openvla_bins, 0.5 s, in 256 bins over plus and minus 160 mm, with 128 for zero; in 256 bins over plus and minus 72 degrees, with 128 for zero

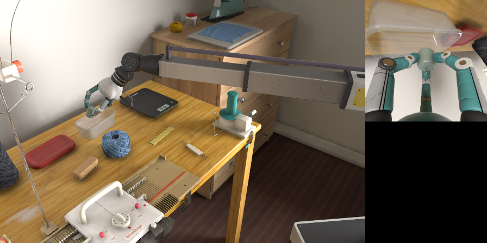R -339 -46 1239, -68 67 31, -49 -9 -87, 29, tips 0 -22 146, 19 11 146, -20 11 146. Camera 1504, 0 -83 -56

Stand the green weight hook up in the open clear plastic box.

129 146 140 128 127 130 26 128 128 128 128 128 128 128 128 128
